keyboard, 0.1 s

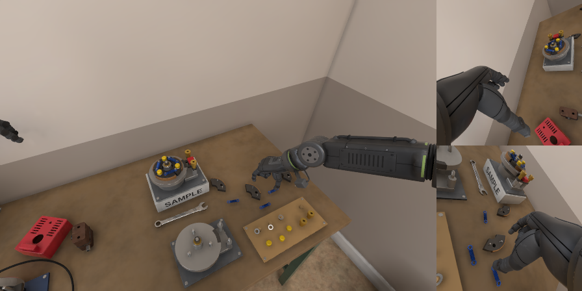R 150 529 391, 0 100 0, -89 0 46, 39, tips 13 4 105, 13 75 106, 5 37 62, -8 34 56, -18 33 50. L -436 278 272, 0 100 0, -29 0 -96, 81, tips 13 10 103, 18 -89 104, 3 -90 105, -11 -90 102, -24 -88 86. Base. Camera 610, 0 68 73, 100 0 0

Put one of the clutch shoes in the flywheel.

R> d17 f5 w15 q1
